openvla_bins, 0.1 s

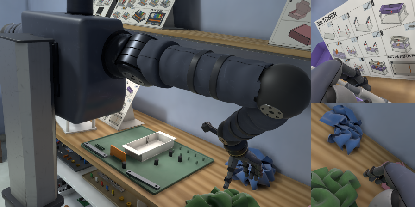R 263 244 928, -8 95 31, 78 -14 61, 96, tips 15 -12 123, 21 106 124, 4 106 125, -13 107 122, -28 104 102. L -323 -31 1519, -6 93 36, -16 35 -92, 9, tips 14 -36 124, 24 -60 125, 6 -60 125, -10 -43 56, -22 -42 51. Base. Camera 653, 8 -95 -31

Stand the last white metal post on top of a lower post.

128 128 128 128 128 128 255 128 128 128 128 128 128 128 128 128 128 128 128 128 128 128 128 129 128 128 128 128 0 127 133 130 129 125 129 128 126 129 128 128 128 128 128 128 128 128 128
